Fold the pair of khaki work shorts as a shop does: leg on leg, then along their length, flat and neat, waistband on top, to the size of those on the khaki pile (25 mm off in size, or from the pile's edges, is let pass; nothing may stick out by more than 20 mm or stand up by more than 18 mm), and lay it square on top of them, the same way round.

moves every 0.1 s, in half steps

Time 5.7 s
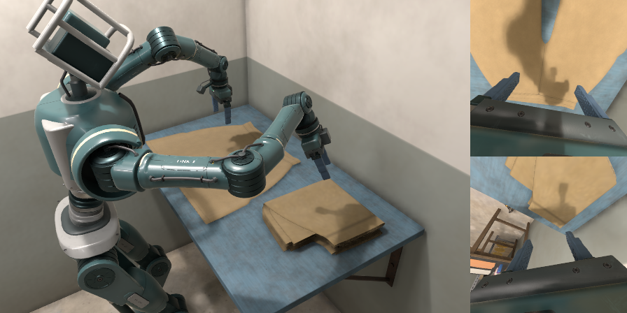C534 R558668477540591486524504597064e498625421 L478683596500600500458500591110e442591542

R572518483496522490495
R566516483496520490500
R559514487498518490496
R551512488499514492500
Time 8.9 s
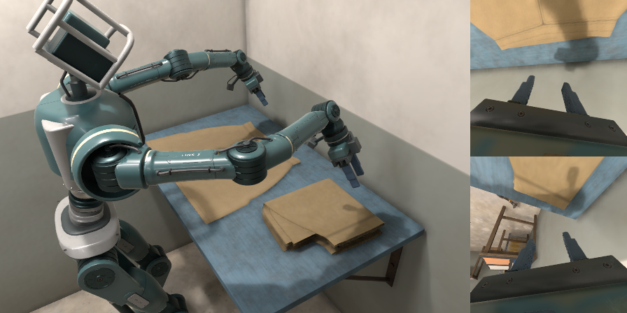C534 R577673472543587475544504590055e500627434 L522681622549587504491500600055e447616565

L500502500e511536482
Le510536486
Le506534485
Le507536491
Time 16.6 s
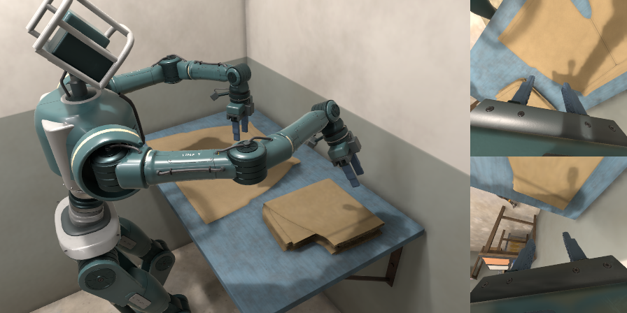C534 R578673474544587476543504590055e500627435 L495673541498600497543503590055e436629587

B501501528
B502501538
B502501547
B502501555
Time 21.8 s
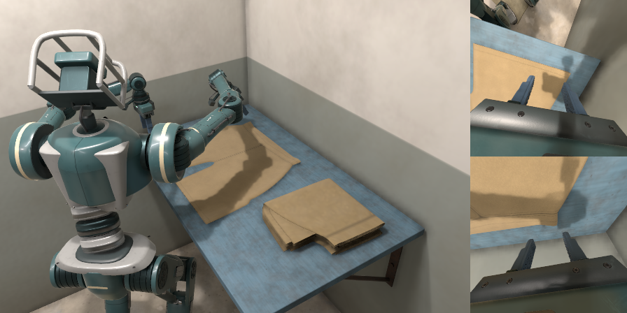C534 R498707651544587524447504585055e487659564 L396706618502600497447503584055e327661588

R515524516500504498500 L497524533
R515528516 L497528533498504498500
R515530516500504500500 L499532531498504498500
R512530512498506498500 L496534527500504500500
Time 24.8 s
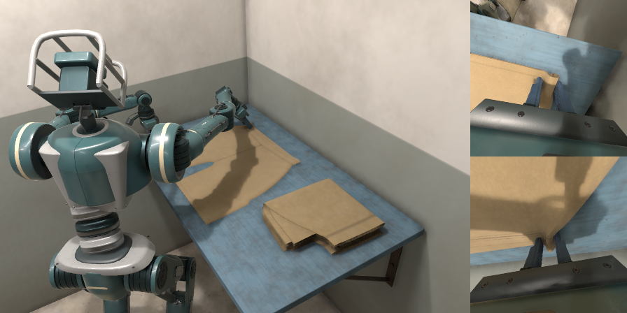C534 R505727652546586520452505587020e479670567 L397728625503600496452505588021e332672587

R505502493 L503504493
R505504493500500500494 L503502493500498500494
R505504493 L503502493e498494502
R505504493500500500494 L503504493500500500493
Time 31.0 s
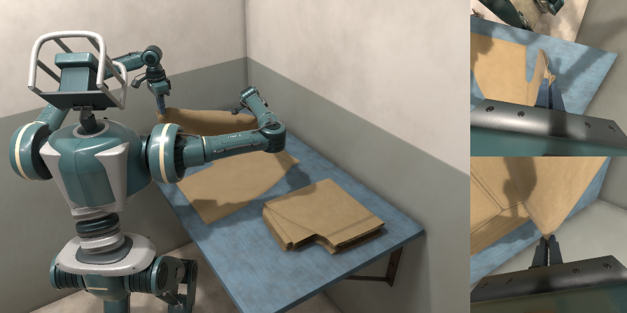C534 R519701625524576561458452577005e521663519 L423668582500600499452500588004e350633580

B482488500
B470479500
B462473500
B458470500
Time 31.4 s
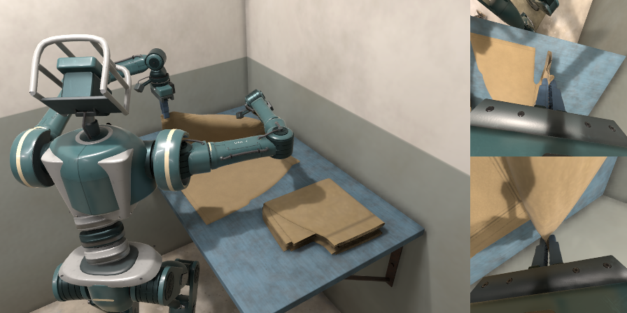C534 R525701614524576561458452577006e527663508 L429668570500600499452501588004e356633569

B458471500
B464474500
B474481500
B487491500
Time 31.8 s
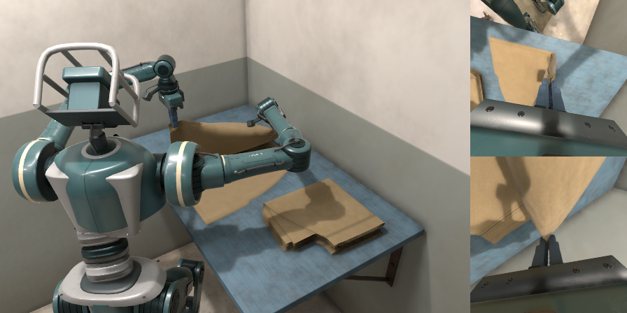C534 R534701597524576561458451577005e536663491 L439668553500600500452500588004e365633553

hold
hold
hold
hold
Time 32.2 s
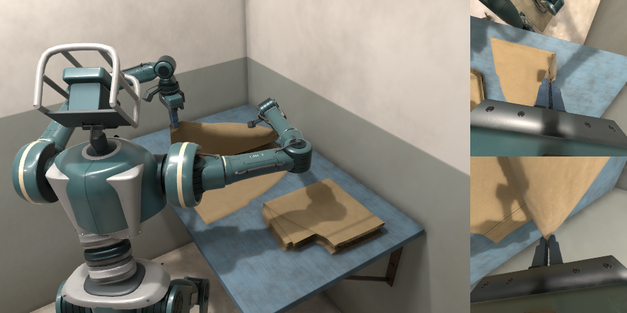C534 R534701597524576561458452577005e536663491 L438668553500600499452500588004e365633552

hold
hold
hold
hold
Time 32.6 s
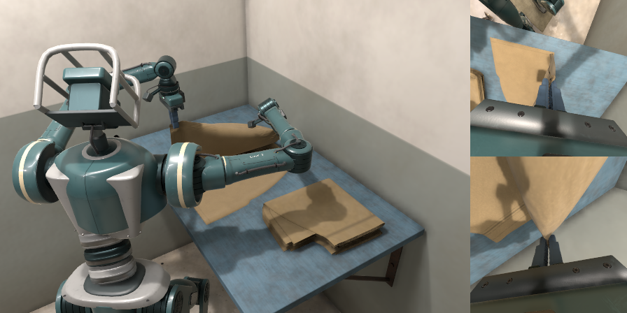C534 R534701597524576561458452577005e536663491 L438668553500600499452500588004e366633552

R496500503 L498500500 B500500499
R491500507 L494500503500498500500 B499499497
R486500514500498500500 L489500508 B498498495
R483500519500496500500 L485500510500496500500 B497497493
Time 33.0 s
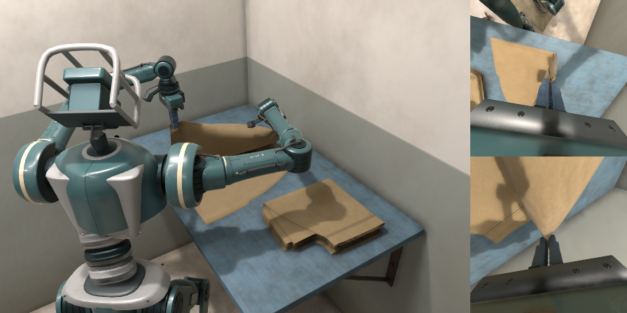C534 R534701597524576561458452577005e536663491 L438668553500600499452501588004e365633552

R475500524500496500500 L481500511500496500500 B497497491
R468500531500496500500 L476500514500496500500 B496496488
R465498536500494500500 L472498517500494500500 B495495486
R462498540502494500500 L469498519500492500500 B494494484
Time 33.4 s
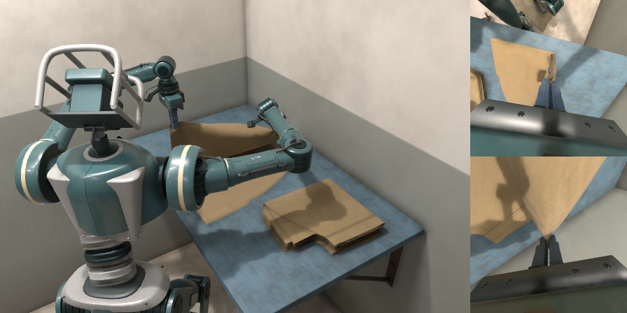C534 R534701597524576560458452577005e537663491 L438668553500600499452501588004e365634553

R454500544502492500500 L467498521500492502500 B494494483
R449500549500492500500 L463500524500492502500 B493494481
R446500553500492500500 L459500525500492500500 B493493480
R444498555500492500500 L457500525500492500500 B492492478
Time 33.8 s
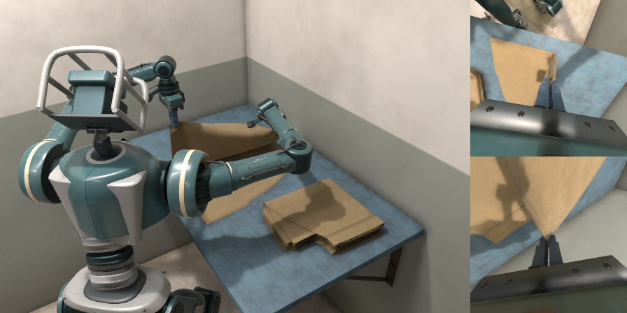C534 R534701598523576561458452577005e536664491 L438668553500600499452501588004e366635554

R440500558502490500500 L456500527500492500500 B492492477
R439500560502490500500 L454500530500490500500 B491492476
R437498561500490500500 L452498530500490500500e452498504 B491492476
R435498563500490500500 L450500530500490502500 B491491476
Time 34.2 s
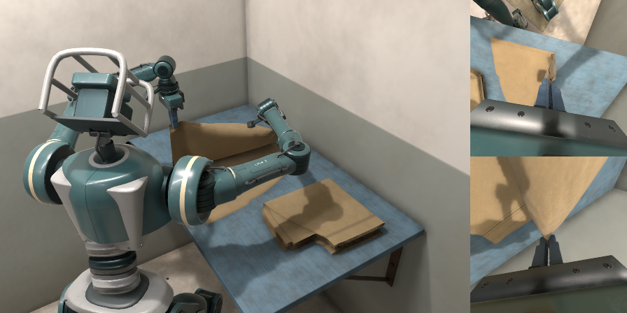C534 R533701598523576561458452577005e534664491 L438668554500600499452501588004e366636554

R437498561500490500500 L452500530500490502500 B492491475
R437500561502490498500 L452500530500490500500 B491491475
R437498563502490498500 L452498530500490500500 B491492475
R437498561500490500500 L452498528502490500500 B491492476
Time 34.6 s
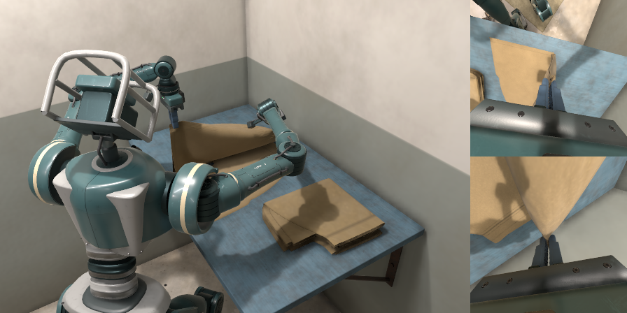C534 R534701598524576561458452577006e531664490 L438668554500600499452501588004e366637554

R440498558500490500500 L456500527502490500500 B492492477
R442500556500492500500 L458500527500490500500 B492492478
R444500553502492500500 L457500525500492502500 B492493479
R447498551502492500500 L459500523500492502500 B493493480
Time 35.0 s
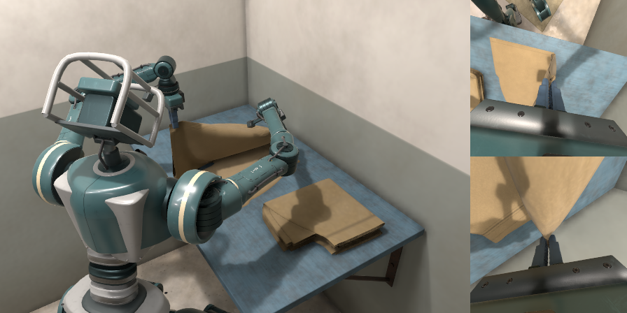C534 R533701598523576561458452577005e525664490 L438668554500600500452500588004e367638553

R453500546500492500500 L463500522500492500500 B493493481
R456500543500494500500 L469500521500492500500 B494494482
R462500538500494500500 L471500519500494500500e473498498 B495495485
R465498534502494500500 L474498516500496500500 B495496487
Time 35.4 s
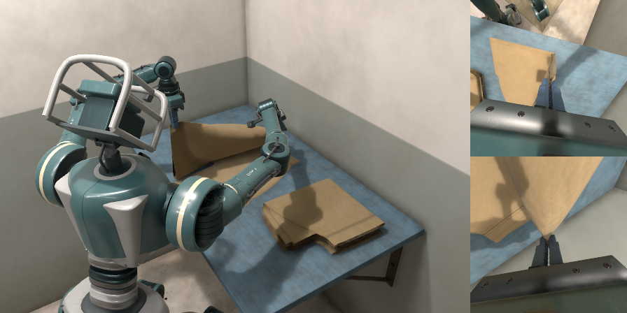C534 R534701597523576561458452577005e519663489 L438668553500600500452500588004e367639553

R472498529 L478498514500496500500 B496496489
R479498522500498498500 L483498509500496500500 B497496491
R484498517500498498500 L487500508 B498497493
R490502512500498500500 L491502507500498500500 B498498495
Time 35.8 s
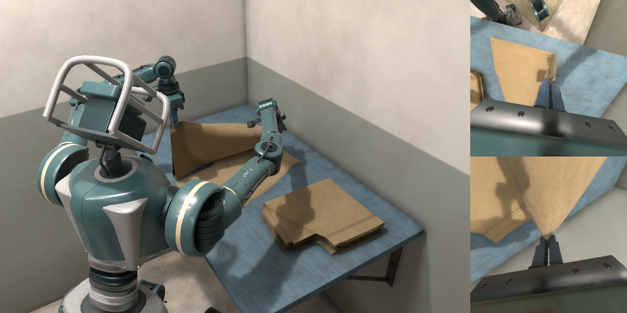C534 R534701597524576561458452577005e514663489 L438668553500600499452501588004e367640552

R495500505
hold
hold
hold
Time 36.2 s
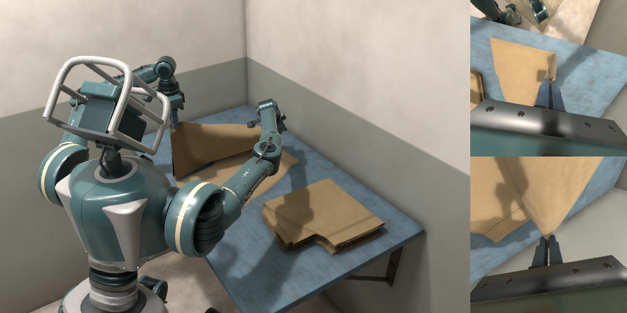C534 R534701597524576561458452577005e513663489 L438668553500600500452500588004e367640552

hold
hold
hold
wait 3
R502502498 L505502491
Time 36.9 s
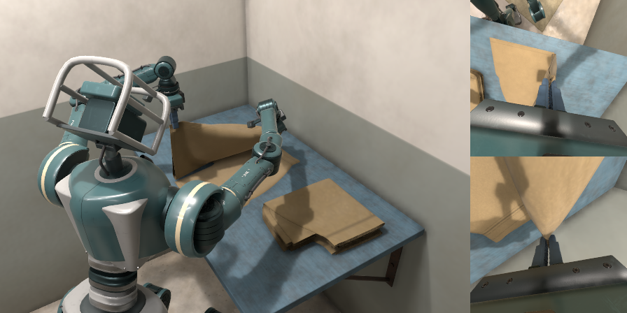C534 R534701597524576561458452577005e513663489 L438668553500600500452500588004e367640552

R503504493 L509504480502500502500e506488497
R505506491 L514506472e505474493
R506506489 L515506469504500501500e507468491
R506508489 L517510467e511470490
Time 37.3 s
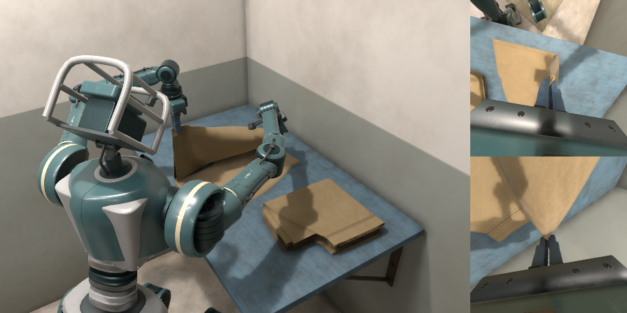C534 R535702595524576561458451577005e516664487 L441670548499600502452498588004e369636551

R506510489 L519512465504500501500e515480494
R508510489 L520514462505498503500e522490497
R506510489500498500500 L520518462505498503500e526494498
R508512489 L520522460505500503500
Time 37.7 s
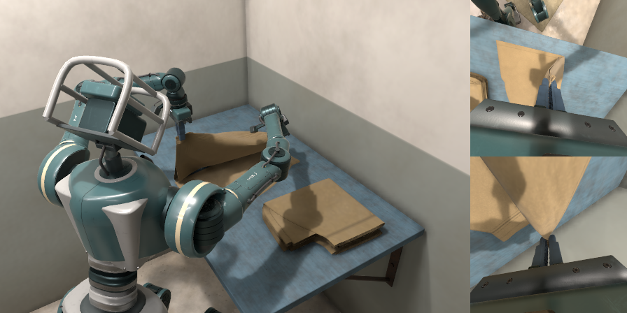C534 R536704593523576561457452577005e520665485 L445674540497600505451494587004e373633550

R507512491 L522524458507500503500
R507512491502500502500 L524530458507500503500
R506514489 L524534458507500503500
R506516489 L522538458507500505500
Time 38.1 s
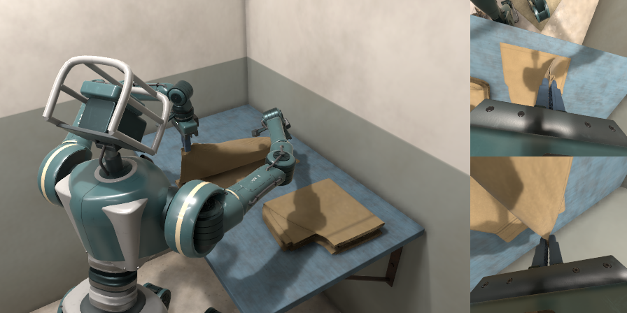C534 R538707591523575562458451576005e523667482 L450680531495599510452489587004e380633549

R506516489 L522542458509500505500
R507516491502500502500 L522544460509500505500
R507516491 L522544460509500505500
R507516491 L520546460509500505500e549502488
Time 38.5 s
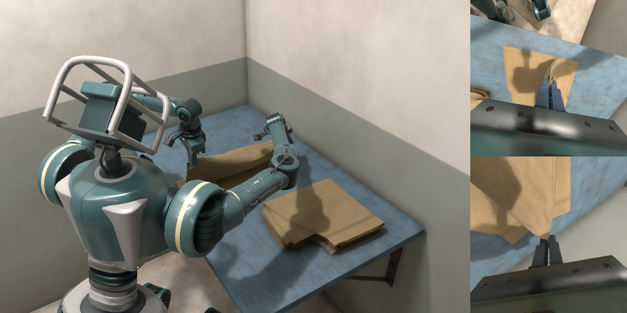C534 R539710589522575562458449575005e525669480 L454689523491598516452481586004e390634548

R505516491 L518548463509500505500e550504486
R507516491502500500500 L517548465509500505500e550508486
R507516491502500502500 L517550467509500505500e552512484
R507518491 L515550467507500505500
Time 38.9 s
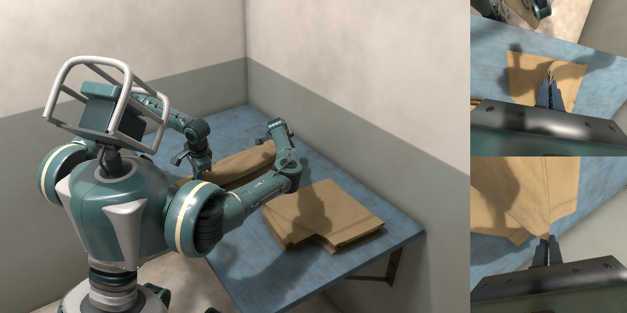C534 R540714587522574563459449575005e527671477 L458700515487597523453474584004e401635544

R505518491 L516550471507500505500
R505516491502500500500 L514548473509500505500
R505516493 L512548476509500505500
R505516493502500502500 L511548480507500505500
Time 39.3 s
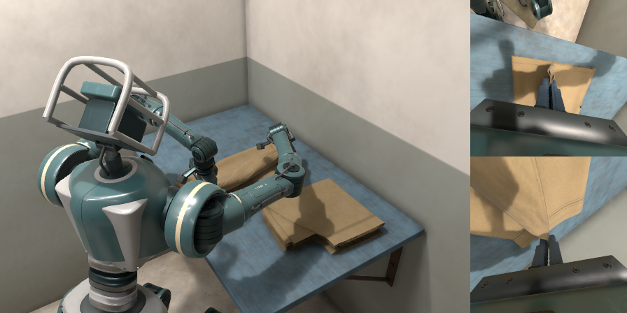C534 R541717585522574564459448575005e529673475 L461710510484595528454467583004e411639540

R505516495 L509546482507500503500
R505516495 L508542485507500503500
R503516495 L506540485505500503500
R503516495 L504536489
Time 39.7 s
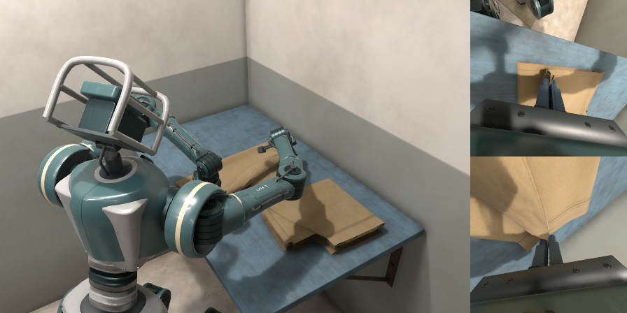C534 R542721584522574564459447574005e530674474 L462719507482593532455463581004e418644537

R503514495 L503534491504500501500
R504512497 L503530493504500501500e515524494
R502510498 L503526493
R502508498 L499516496
